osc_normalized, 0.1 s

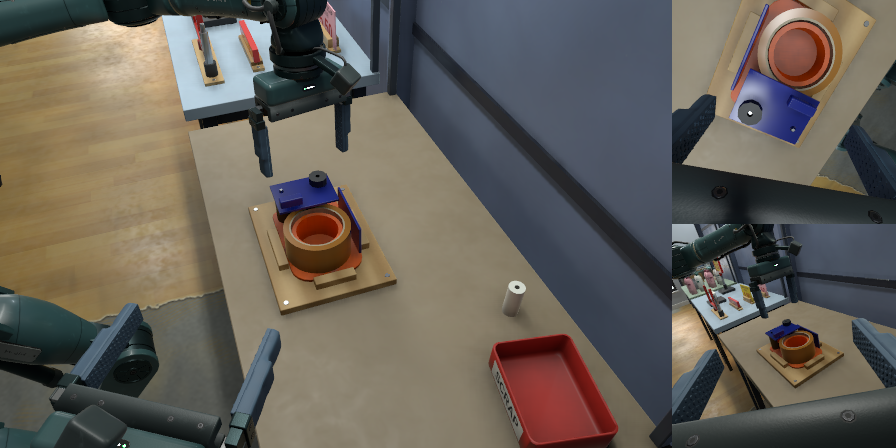R 357 -328 257, 54 84 -7, 84 -54 1, 110. L 535 1 156, -4 -11 -99, -97 -23 6, 110. Base. Camera 391 -605 617, 21 69 -69, 95 -32 -3

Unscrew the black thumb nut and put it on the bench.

[0.000, 0.000, 0.000, 0.000, 0.000, 0.000, -1.00, 0.030, 0.041, 0.027, 0.046, -0.015, 0.023, -1.00, 0.000, 0.000, 0.000]
